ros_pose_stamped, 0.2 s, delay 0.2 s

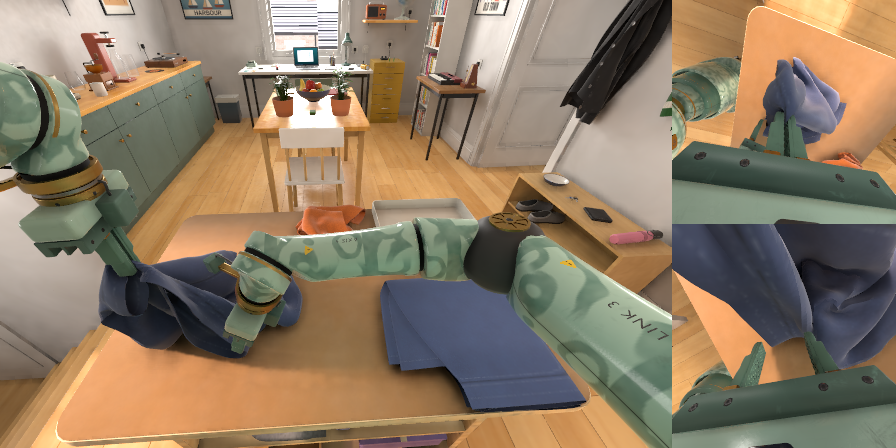R 446 148 68, 9 35 -93, 97 -24 0, 55. L 450 282 245, 1 0 -100, 100 9 1, 3. Base. Head -3 38. Camera 177 -4 526, 78 -3 -62, -4 -100 0
right_pose: {position: {x: 0.4455, y: 0.1484, z: 0.0682}, orientation: {x: -0.776, y: -0.604, z: -0.144, w: 0.111}}
right_gripper: {position: 0.0552}
left_pose: {position: {x: 0.4495, y: 0.2816, z: 0.2453}, orientation: {x: 0.676, y: 0.737, z: 0.002, w: 0.002}}
left_gripper: {position: 0.0033}
base: {forward: 0.0000, left: 0.0000, turn_left: 0.000}
head: {pan: -0.044, tilt: 0.672}

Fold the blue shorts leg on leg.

right_pose: {position: {x: 0.4400, y: 0.1498, z: 0.0467}, orientation: {x: -0.712, y: -0.681, z: -0.120, w: 0.120}}
left_pose: {position: {x: 0.4494, y: 0.2815, z: 0.2458}, orientation: {x: 0.677, y: 0.736, z: 0.002, w: 0.002}}
left_gripper: {position: 0.0000}
base: {forward: 0.0002, left: 0.0000, turn_left: 0.000}
